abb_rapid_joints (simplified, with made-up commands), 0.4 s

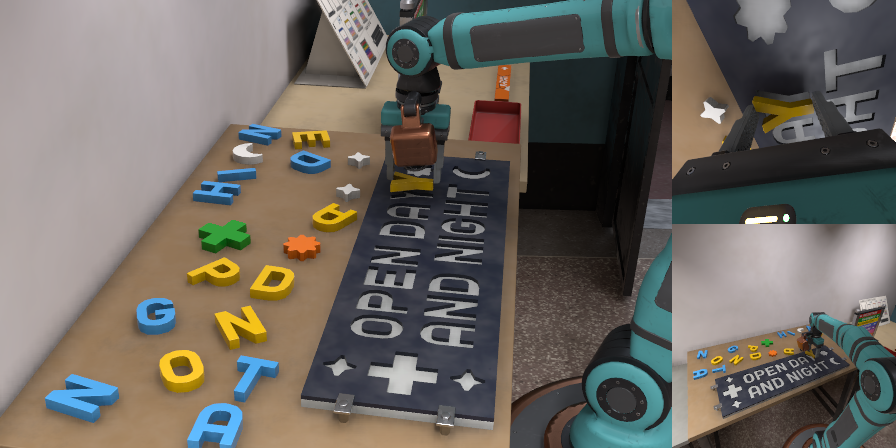R joints 26 -17 121 0 75 -111, 435 -184 54, 0 0 -100, -100 9 0, 69. Base. Camera 419 1253 718, 9 -88 -47, -99 -10 0
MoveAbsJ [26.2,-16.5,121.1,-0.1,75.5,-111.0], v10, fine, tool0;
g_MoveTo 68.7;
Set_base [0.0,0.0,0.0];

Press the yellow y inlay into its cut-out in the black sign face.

MoveAbsJ [26.2,-16.3,121.8,-0.1,74.8,-111.6], v10, fine, tool0;
g_MoveTo 58.9;
